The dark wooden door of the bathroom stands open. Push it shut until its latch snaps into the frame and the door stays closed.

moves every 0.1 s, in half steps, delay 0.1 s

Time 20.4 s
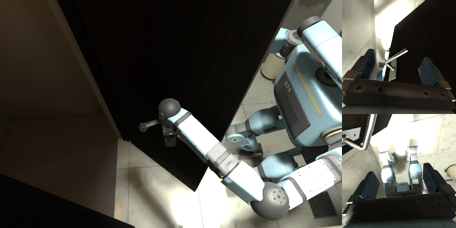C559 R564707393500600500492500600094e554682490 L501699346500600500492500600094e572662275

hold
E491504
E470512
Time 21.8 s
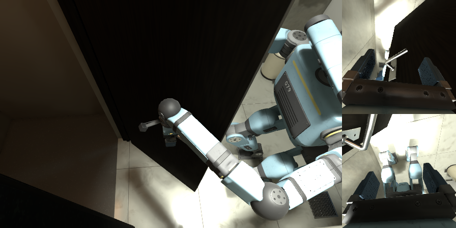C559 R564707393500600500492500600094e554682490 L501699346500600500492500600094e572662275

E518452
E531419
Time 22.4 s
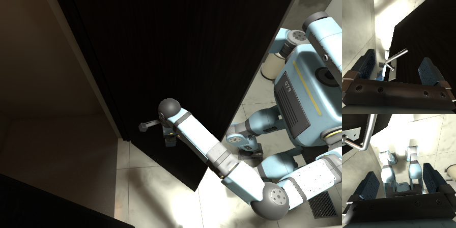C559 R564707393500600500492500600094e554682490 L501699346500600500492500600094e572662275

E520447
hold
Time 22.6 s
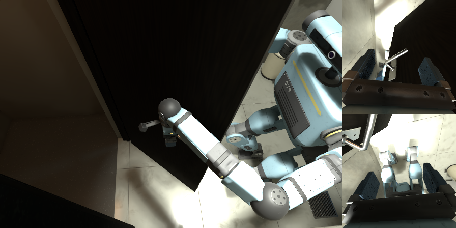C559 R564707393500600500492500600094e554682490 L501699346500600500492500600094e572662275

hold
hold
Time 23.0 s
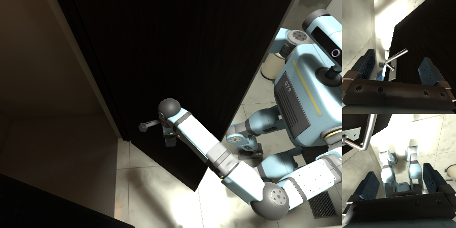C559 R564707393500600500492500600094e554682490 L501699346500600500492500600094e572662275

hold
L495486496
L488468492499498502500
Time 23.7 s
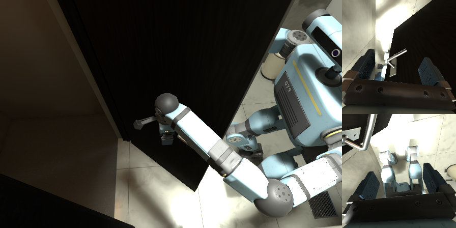C559 R564707393500600500492500600094e554682490 L494681341491600499485500599094e573655277

L468404467499486518500
L471402466499484518500
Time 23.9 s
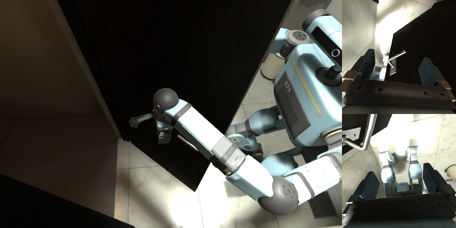C559 R564707393500600500492500600094e554682490 L491672338486599498481499598094e574650278

L475400465498484520500
L478400464498484520500
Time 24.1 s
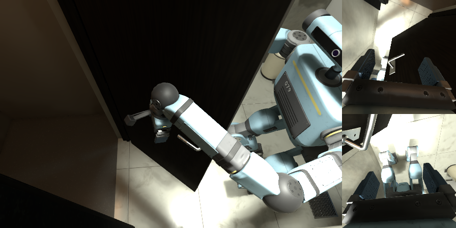C559 R564707393500600500492500600094e554682490 L489661334479598497475498597094e576645279

L481400461498484520500
L486400458498484520500
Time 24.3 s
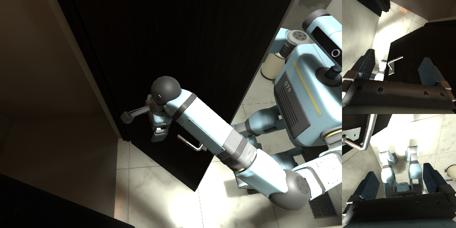C559 R564707393500600500492500600094e554682490 L486650330472596495469496595094e577641280

L491402453496484520500
R496498499 L496402453496484520500e526450504
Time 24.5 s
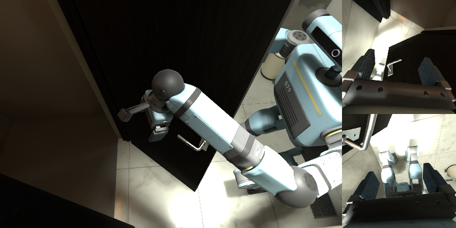C559 R564707393500600500492500600094e554682490 L485637323464593491463494593094e580636280

R480494498494502505500e505478512 L498402451496484520500
R463490497487502509500e509468524 L504402451496484520500
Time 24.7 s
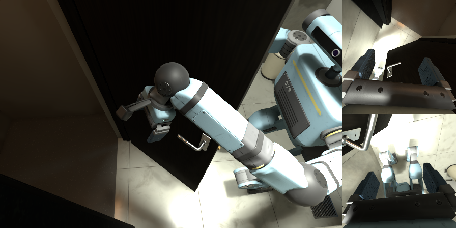C559 R562706392499600498493502600094e554680491 L485628319459591489459493591094e583630281

R455486497484504512500e510478528 L509404449496482520500
R452486494483504514500 L512406447496482520500
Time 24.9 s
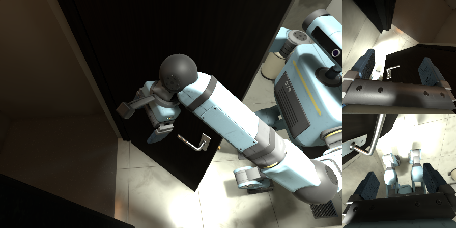C559 R557705392494600492494507600094e555677494 L486618314454587485453491588094e585626281

R450486493481504515500 L516406446495484517500
R450486493480504517500 L521406446495484517500
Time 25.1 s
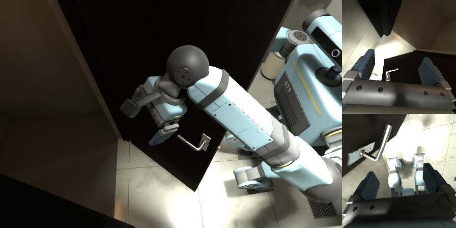C559 R550703391487598484495516599094e556677496 L488605306448583479448488584094e588622282

R449486495480506517500 L526408447495484517500
R450486493478506516500 L531410445495482517500
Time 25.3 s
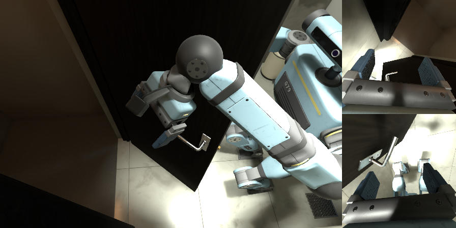C559 R546702391482596479495521598094e557678499 L490597302445580475444487582094e592618282

R450484491478504516500 L533412445495482515500
R450484493478504516500 L535412446495482515500
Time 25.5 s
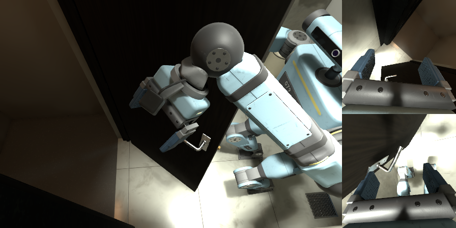C559 R541700390476593471495529596094e557680501 L494587295442576470440485578094e595614283

R450486493478506518500 L539414447493482515500
R452488492478506518500 L543414448493482515500
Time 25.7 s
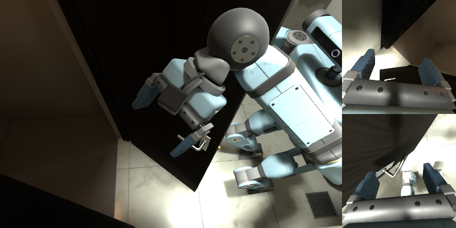C559 R535699389469588464495536593094e558682502 L498578290440572465435483574094e598610284

R454488492480506517500 L549414450493482515500
R456488495481506515500 L552418451493482515500
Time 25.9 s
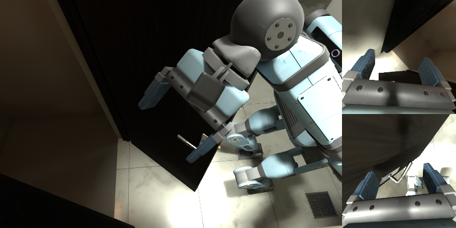C559 R529697388461582457495544589094e559684504 L505566283439567458431480569094e601607286

R460488494481504515500 L554420454493480515500
R462490495483504516500 L557424457496480513500
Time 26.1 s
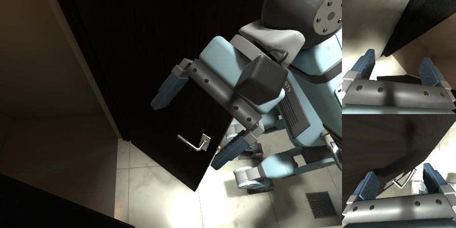C559 R526696387458577453493549587094e559686505 L510559278438563453428478565094e605604288

R453492488484506512500 L555430464496482513500
R449494476486508510500 L551440470494482513500
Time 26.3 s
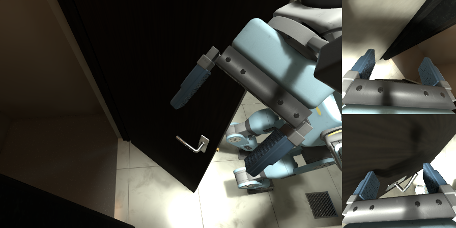C559 R521695386453572449492554584094e559687505 L516551275439560448424475560094e608601290

R439492467488510511500 L542450479494482513500
R433494459489508509500 L532460491496484513500
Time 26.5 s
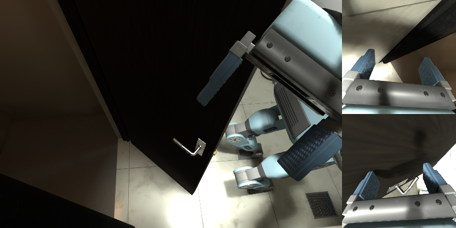C559 R513694382447567447492558581094e558688502 L523544272440555442421471555094e610599291

R430498454489508507500 L523470501498486514500
R433498452489510507500 L517476505498488512500
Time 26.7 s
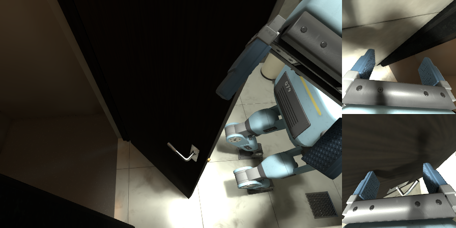C559 R507693378445564446493560580094e556689497 L525541272440552439420468552094e612597292

R435498451492510506500 L511482505500488513500
R439496452494508506500 L505488510500490513500
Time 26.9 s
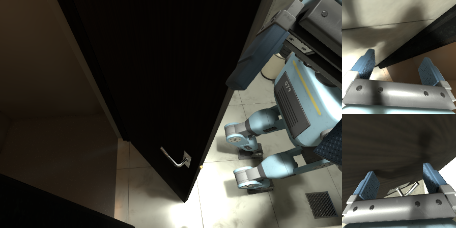C559 R500693373442561447494563578094e554690490 L526539273440549437420465548094e613597292

R441496455493508508500 L502494513501492511500
R444498456493508508500 L498500514501492509500
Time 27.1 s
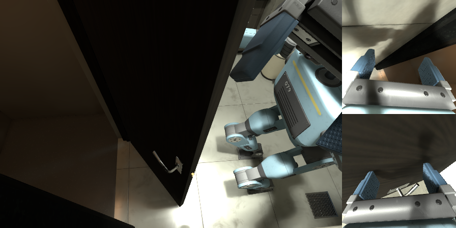C559 R493693368438558447495564576094e552690484 L526539274440547435420461545094e614596292

R450498458494506506500 L492506519503494509500
R453496463494506506500 L489512522503494511500
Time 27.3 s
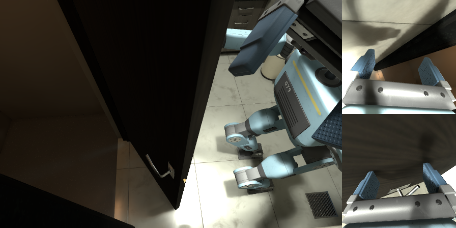C559 R488692363436555447495566575094e551691479 L526539276440545434420458543094e614596291

R456498466494506506500 L484520524501496511500
R460498467496506507500 L481526528501496509500
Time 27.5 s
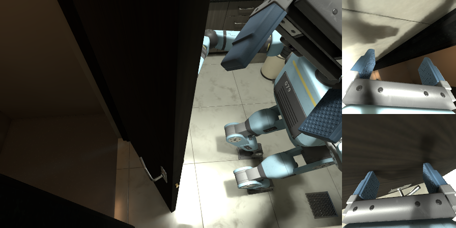C559 R482692359433553448495567574094e550691474 L524541279440543433421454541094e614597289

R463498470496506507500 L476536532502496507500
R464498472494504506500 L467544538500498506500
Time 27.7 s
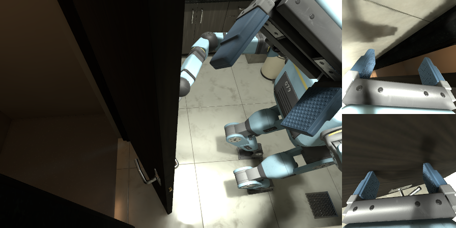C559 R478692356430550448495568573094e550691469 L522545282440542432422451539094e613598287

R465498477494504505500 L458556542500498508500
R469498478496506505500 L451564544500500508500
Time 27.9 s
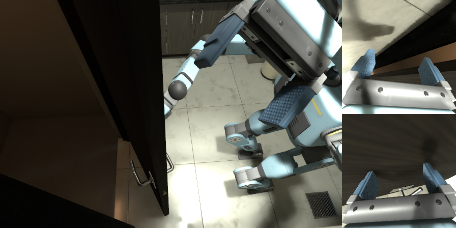C559 R474692353429548448495570571094e549691465 L517551287439540431423449539094e612600285

R471498479496506505500 L446570546500500506500
R472498481496504505500 L444576548498500506500
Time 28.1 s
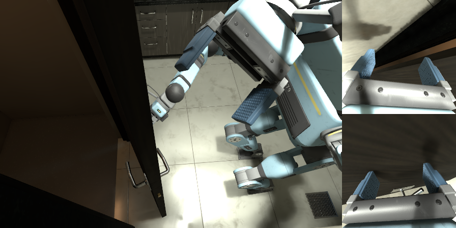C559 R470692350426545450495571570094e549691462 L510560293438537431425447539094e609602284

R472498483496504505500 L442578547498502508500
R471500485496504505500 L439578542498504508500
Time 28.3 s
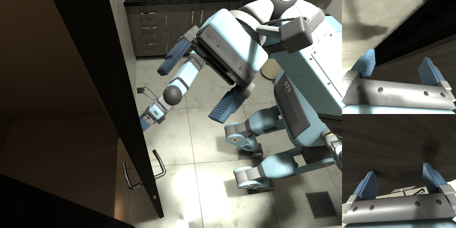C559 R468692349425544450495572570094e549691458 L505567298437535431426445540094e605605284

R473500486499504504500 L439578536495504509500
R473500486499504504500 L436580533495506509500
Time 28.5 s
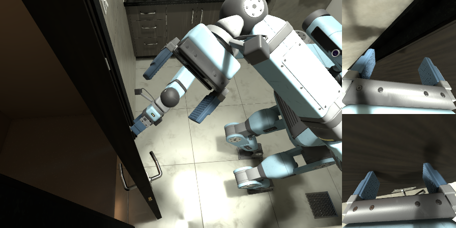C559 R464691347423542451495572569094e549691455 L497578303434531432430443543094e602608283

R474500484497504503500 L433580528495508509500
R473500486498504501500 L431578521495508509500
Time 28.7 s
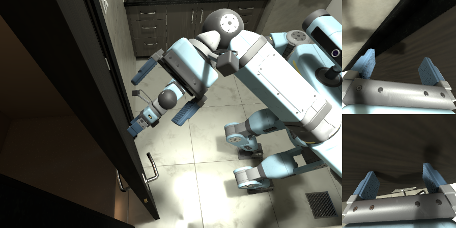C559 R462691346423540451495573569094e549690452 L491584305432528433432442545094e598611283

R473500486499506502500 L426576511495510511500
R472500487499506502500 L423574506495512511500
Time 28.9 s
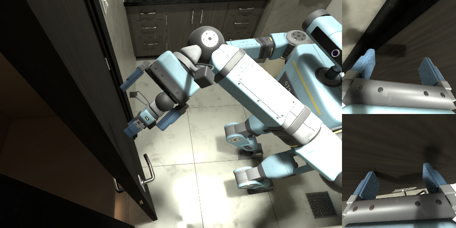C559 R459691344421540453496573568094e550690448 L483593306428524435436440548094e594615283

R473500486498504499500 L421572497493512510500
R471502487498504499500 L421570493492514512500
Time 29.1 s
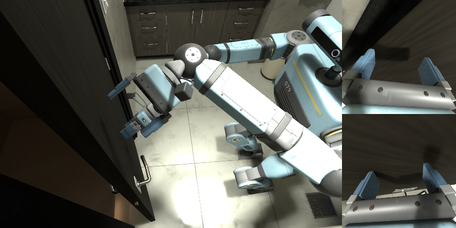C559 R456691343421540454497573568094e550689444 L474601306425519437441439553094e590620283

R469502486500506500500 L424572487494516513500
R471502485500506500500 L428572482495516511500
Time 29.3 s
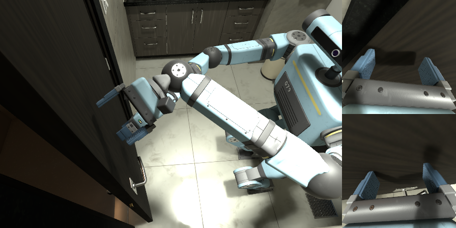C559 R452692341420540456499573568094e551688439 L466609305420514441447438557094e586625282

R479500485 L434564478495516509500
R486500490499502502500 L440552478495516509500
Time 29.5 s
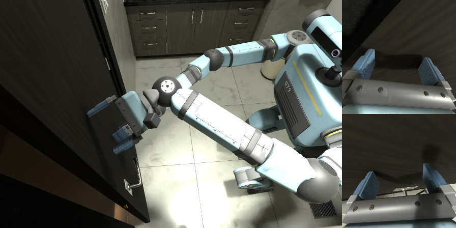C559 R450692340419540456500574568094e552687435 L458616303416510446453437561094e583630281

R496498493 L439544475496512505500
R500500492 L433532473497508503500
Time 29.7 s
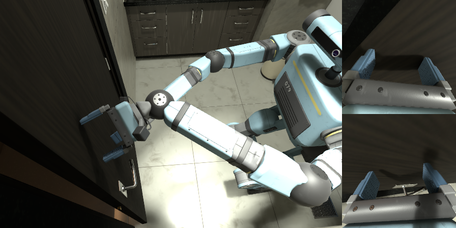C559 R449691339419539457499574568094e552687433 L450621300413506451459436565094e581634281

R505502491499500502500 L427528473498504501500
R507504492 L424524475498504499500
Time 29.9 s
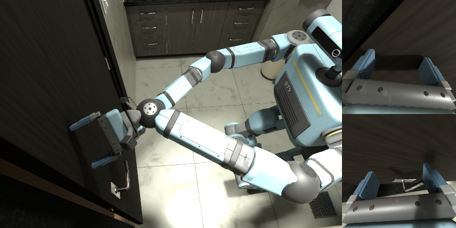C559 R450691338418538457499574568094e552687433 L444623298412505453461436566094e577638285

R508502494 L423522477500504500500
R510500495499498502500 L431516481499502502500
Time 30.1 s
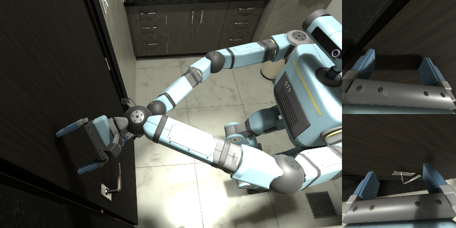C559 R451691337418538457498574567094e552687433 L434626295411505455462436567093e572643293

L459508490
hold
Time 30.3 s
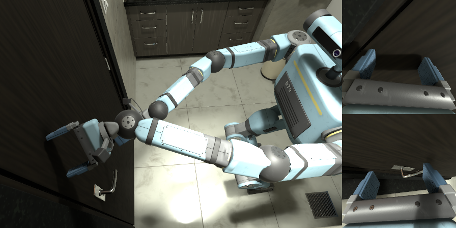C559 R452691337418537456497574567094e552687434 L431626295411504455463436568093e568648300

R494508500
hold
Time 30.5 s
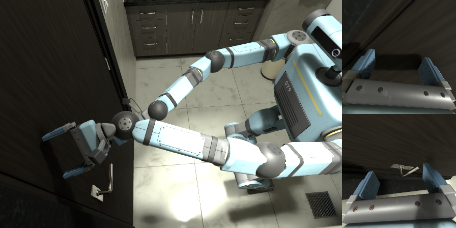C559 R452691337418537456497574567094e552687434 L431626295410503456464436568094e568648300

L496506499
L512498508
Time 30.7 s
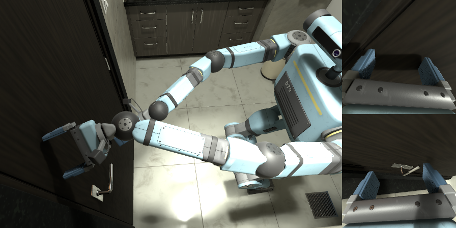C559 R452691337418537456498574567094e552687434 L431626295411504455464436567094e568648300

R496504499 L533488523500494494500
L562470536500494494500
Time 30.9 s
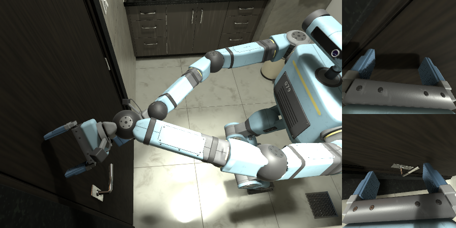C559 R451692337418537456498574567094e552688434 L436625298412506453461437567094e571644296

L580462547501494496500
L583466544501494496500
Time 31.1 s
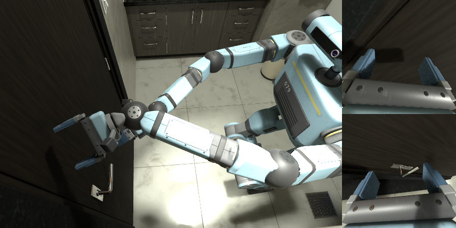C559 R452691337418537456497574567094e552687434 L445620304413507452459437566094e575638290

L572476539501496496500
L552482528501496496500
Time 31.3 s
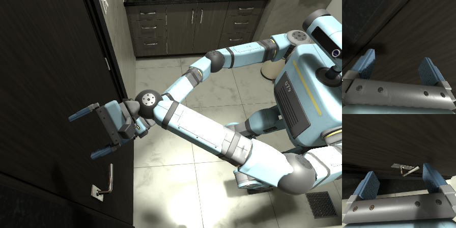C559 R452691337418537456498574567094e552687434 L451618307413507451458437565094e579633285

L536486519
L519492512e511482497
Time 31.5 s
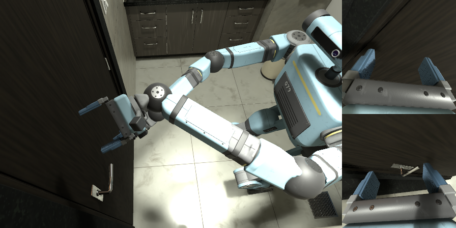C559 R452692337418537456498574567094e552687434 L455617309414508450456438565094e581631284

hold
hold
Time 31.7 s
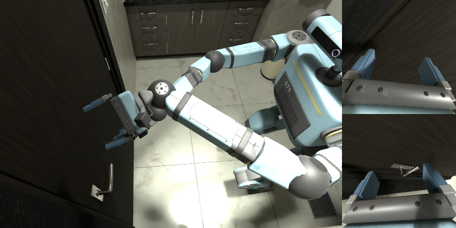C559 R452691337418537456498574567094e552687434 L456617309414508450456437565094e582629284

hold
L500500500
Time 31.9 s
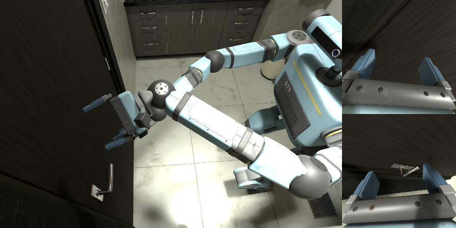C559 R451692337418537456498574567094e552687434 L456617309414509450456437565094e582630284

hold
hold
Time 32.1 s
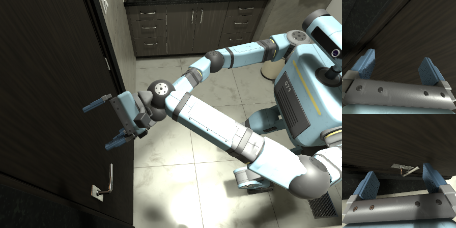C559 R452692337418537456498574567094e552687434 L456617309414509450456437565094e582630284

hold
hold
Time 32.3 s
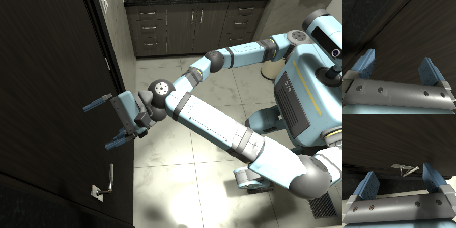C559 R451692337418537456498574567094e552687434 L456617309414509450456437565094e582630284

hold
hold
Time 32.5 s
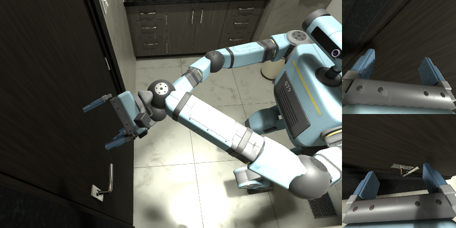C559 R451692337418537456498574567094e552687434 L456617309414509450456437565094e582630284

hold
hold
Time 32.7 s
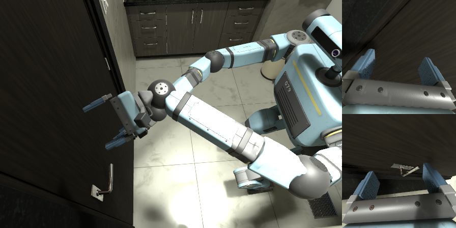C559 R451692337418537456498574567094e552687434 L456617309414509450456437565094e582630284

hold
hold
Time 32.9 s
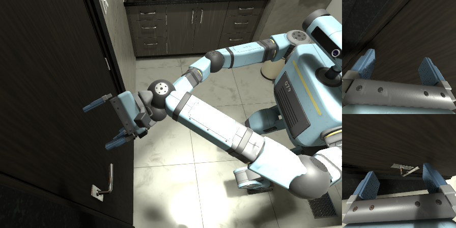C559 R451692337418537456498574567094e552687434 L456617309414509450456437565094e582630284

done
